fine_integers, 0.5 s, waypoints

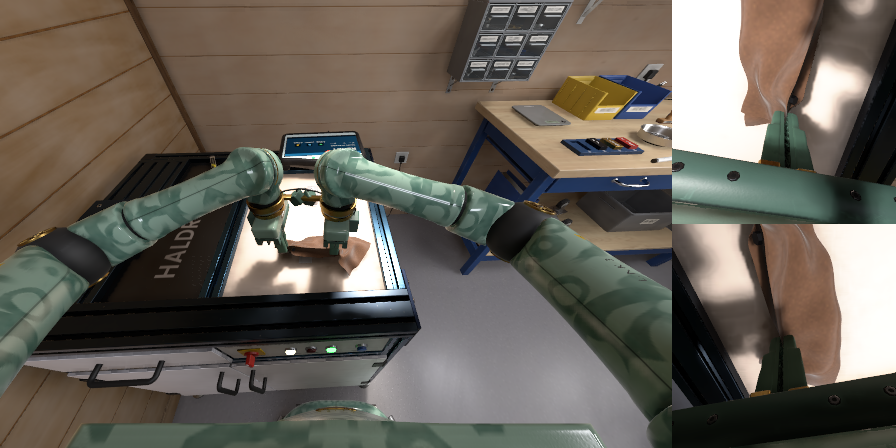R 445 5 952, -3 6 -100, 100 -3 -4, 2. L 452 128 950, -4 -5 -100, -100 3 3, 2. Base. Head 0 49. Camera 139 0 1387, 66 0 -75, 0 -100 0
44464,489,95224,-22041,-21443,-250,198,45240,12786,95010,21499,-22073,171,229,0,0,0,4,8501

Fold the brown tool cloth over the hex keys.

43646,537,94548,-22934,-22257,-2338,293,44446,12845,94300,22367,-22900,2242,298,16,-6,-4,20,8507
